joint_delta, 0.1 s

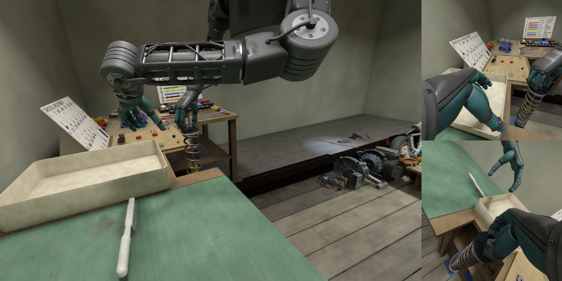R joints 7 31 -62 121 -5 -69 44, 324 -15 966, 0 -1 -100, 90 44 -1, 32, tips 15 23 124, 24 70 125, 6 70 125, -10 40 66. L joints 28 32 -35 84 84 -75 -29, 479 128 1032, -43 -25 -87, -51 86 0, 91, tips 15 6 124, 21 -99 125, 4 -100 125, -13 -99 121. Torso joints 571. Base. Camera 517 736 1182, -33 -88 -35, -93 37 -7

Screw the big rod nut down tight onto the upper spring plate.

R608577450488735640261499t500501500i500500500m500500500r500500500 L501500500499500499500500t500500500i500500500m500500500r500500500 B500500500
